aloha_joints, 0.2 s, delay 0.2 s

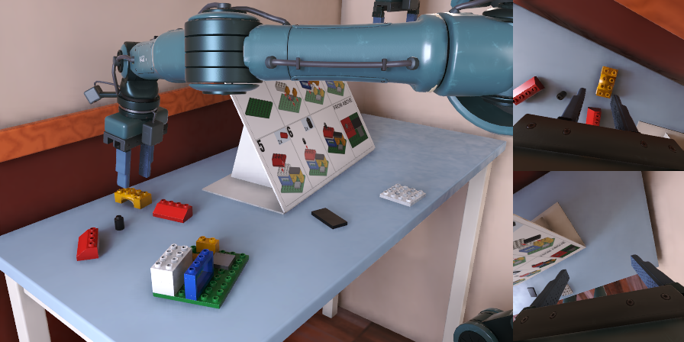R joints 100 38 -82 76 -85 105 -141, 539 -238 246, -1 1 -100, 0 -100 -1, 110. L joints 90 49 -102 62 90 -71 36, 598 415 66, 17 7 -98, 36 -93 0, 45. Torso joints 292. Base. Camera -191 785 414, 71 -59 -37, -64 -77 0
[1.577, 0.847, -1.788, 1.083, 1.566, -1.233, 0.622, 0.41, 1.741, 0.663, -1.433, 1.320, -1.488, 1.840, -2.463, 1.00, 0.292, 0.000, 0.000, 0.000]

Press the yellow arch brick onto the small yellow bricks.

[1.567, 0.759, -1.810, 0.955, 1.594, -1.189, 0.561, 0.41, 1.742, 0.662, -1.433, 1.318, -1.486, 1.842, -2.464, 1.00, 0.291, 0.000, 0.000, 0.000]
